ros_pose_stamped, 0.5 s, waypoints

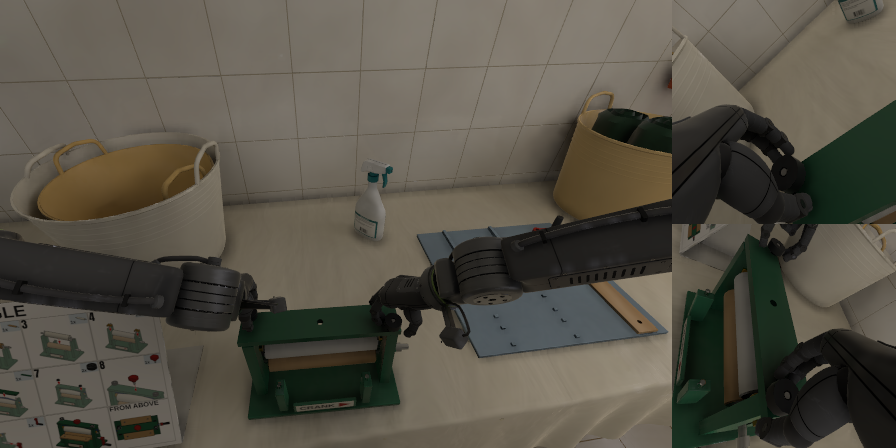R 417 -128 205, -1 -2 -100, 60 80 -3, 37, tips 13 15 105, 19 65 106, 5 64 105, -8 34 55, -18 33 50. L 457 122 205, -1 -1 -100, -99 -11 1, 36, tips 13 -15 104, 20 -64 105, 5 -64 105, -8 -34 55, -18 -32 50. Base. Camera 138 -8 661, 77 -6 -63, -7 -100 0
right_pose: {position: {x: 0.4166, y: -0.1280, z: 0.2049}, orientation: {x: -0.315, y: -0.949, z: 0.012, w: 0.003}}
right_gripper: {position: 0.0371}
right_thumb: {thumb_x: 0.0130, thumb_y: 0.0148, thumb_z: 0.1047}
right_index: {index_x: 0.0193, index_y: 0.0649, index_z: 0.1056}
right_middle: {middle_x: 0.0051, middle_y: 0.0641, middle_z: 0.1053}
right_ring: {ring_x: -0.0082, ring_y: 0.0339, ring_z: 0.0554}
right_little: {little_x: -0.0180, little_y: 0.0328, little_z: 0.0497}
left_pose: {position: {x: 0.4570, y: 0.1219, z: 0.2049}, orientation: {x: 0.745, y: -0.667, z: 0.000, w: 0.006}}
left_gripper: {position: 0.0362}
left_thumb: {thumb_x: 0.0129, thumb_y: -0.0151, thumb_z: 0.1043}
left_index: {index_x: 0.0200, index_y: -0.0642, index_z: 0.1052}
left_middle: {middle_x: 0.0050, middle_y: -0.0637, middle_z: 0.1048}
left_ring: {ring_x: -0.0084, ring_y: -0.0336, ring_z: 0.0553}
left_little: {little_x: -0.0176, little_y: -0.0324, little_z: 0.0500}
base: {forward: 0.0000, left: 0.0000, turn_left: 0.000}

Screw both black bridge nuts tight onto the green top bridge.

right_pose: {position: {x: 0.4220, y: -0.1269, z: 0.2052}, orientation: {x: 0.067, y: -0.998, z: 0.002, w: -0.002}}
right_gripper: {position: 0.0360}
right_thumb: {thumb_x: 0.0130, thumb_y: 0.0149, thumb_z: 0.1047}
right_index: {index_x: 0.0203, index_y: 0.0629, index_z: 0.1056}
right_middle: {middle_x: 0.0051, middle_y: 0.0643, middle_z: 0.1058}
right_ring: {ring_x: -0.0082, ring_y: 0.0339, ring_z: 0.0555}
right_little: {little_x: -0.0173, little_y: 0.0330, little_z: 0.0489}
left_pose: {position: {x: 0.4579, y: 0.1233, z: 0.2057}, orientation: {x: 0.945, y: -0.326, z: -0.002, w: 0.002}}
left_gripper: {position: 0.0357}
left_thumb: {thumb_x: 0.0127, thumb_y: -0.0151, thumb_z: 0.1043}
left_index: {index_x: 0.0200, index_y: -0.0632, index_z: 0.1052}
left_middle: {middle_x: 0.0052, middle_y: -0.0644, middle_z: 0.1048}
left_ring: {ring_x: -0.0084, ring_y: -0.0337, ring_z: 0.0550}
left_little: {little_x: -0.0173, little_y: -0.0324, little_z: 0.0501}
base: {forward: -0.0002, left: 0.0000, turn_left: 0.000}
